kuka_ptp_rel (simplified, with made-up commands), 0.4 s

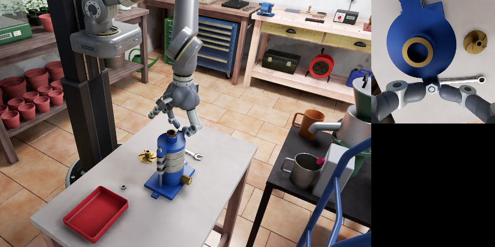R joints -9 62 -61 89 37 76 113, 594 -297 182, 0 0 -100, -94 35 0, 17, tips 0 -22 157, 30 119 162, 0 18 159, -30 117 164. Torso joints 880. Camera 890 -948 713, -32 75 -58, 90 42 5

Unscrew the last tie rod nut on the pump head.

PTP_REL {A1 -2.93, A2 5.82, A3 -7.62, A4 -0.07, A5 5.02, A6 7.13, A7 32.95}
GRIP(7.7)
SET_thumb({thumb_x 0.0, thumb_y 5.3, thumb_z 0.3})
SET_index({index_x 0.0, index_y 2.5, index_z -1.6})
SET_middle({middle_x 0.0, middle_y -3.9, middle_z 0.0})
SET_ring({ring_x 0.0, ring_y 3.0, ring_z -3.8})
